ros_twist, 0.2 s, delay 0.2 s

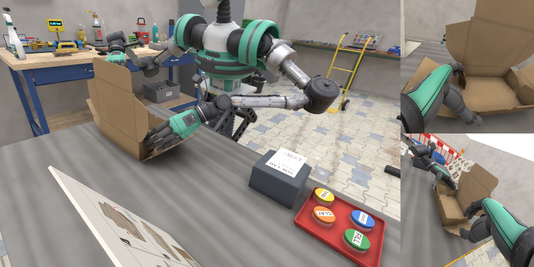R 485 -113 146, 9 35 -93, 55 76 34, 31, tips 16 25 124, 23 70 125, 6 71 124, -10 40 65, -21 39 58. L 515 167 60, 23 -71 -66, -97 -25 -7, 96, tips 15 24 117, 21 -118 117, 4 -117 118, -12 -118 115, -29 -115 94. Base. Camera 871 670 409, -64 -59 -49, -70 71 7

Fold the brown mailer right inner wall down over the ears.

right_twist: {linear: {x: 0.121, y: -0.137, z: -0.112}, angular: {x: 0.36, y: -0.36, z: 0.34}}
right_gripper: {position: 0.042}
right_thumb: {thumb_x: 0.000, thumb_y: 0.000, thumb_z: 0.000}
right_index: {index_x: 0.000, index_y: 0.000, index_z: 0.000}
right_middle: {middle_x: 0.000, middle_y: 0.000, middle_z: 0.000}
right_ring: {ring_x: 0.000, ring_y: 0.000, ring_z: 0.000}
right_little: {little_x: 0.000, little_y: 0.000, little_z: 0.000}
left_twist: {linear: {x: 0.000, y: 0.000, z: 0.000}, angular: {x: 0.00, y: 0.00, z: 0.00}}
left_gripper: {position: 0.096}
left_thumb: {thumb_x: 0.000, thumb_y: 0.000, thumb_z: 0.000}
left_index: {index_x: 0.000, index_y: 0.000, index_z: 0.000}
left_middle: {middle_x: 0.000, middle_y: 0.000, middle_z: 0.000}
left_ring: {ring_x: 0.000, ring_y: 0.000, ring_z: 0.000}
left_little: {little_x: 0.000, little_y: 0.000, little_z: 0.000}
cmd_vel: {linear: {x: 0.000, y: 0.000}, angular: {z: 0.00}}
